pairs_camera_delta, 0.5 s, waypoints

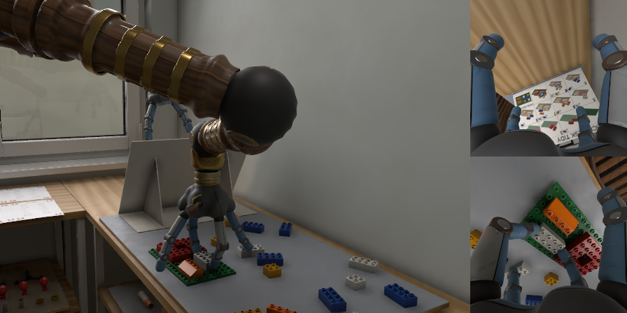R -69 237 1077, -3 98 18, -53 -16 83, 57, tips 0 -37 178, 116 0 177, 0 39 177, -122 0 175. L -256 -97 1745, 18 98 3, 59 -13 80, 195, tips 0 110 179, 110 0 179, 0 -110 179, -110 0 179. Base. Camera 469, 2 -98 -18

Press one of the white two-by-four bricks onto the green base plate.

R: position x=-1 y=+13 z=+2 rotation rx=-0.1 ry=+0.0 rz=-0.1 grip=-15 thumb thumb_x=+0 thumb_y=+27 thumb_z=-13 index index_x=+1 index_y=+0 index_z=+0 middle middle_x=+0 middle_y=-38 middle_z=-19 ring ring_x=-6 ring_y=+0 ring_z=-5 | L: position x=-1 y=+0 z=+0 | base forward=+0 left=+0 turn_left=+0.0
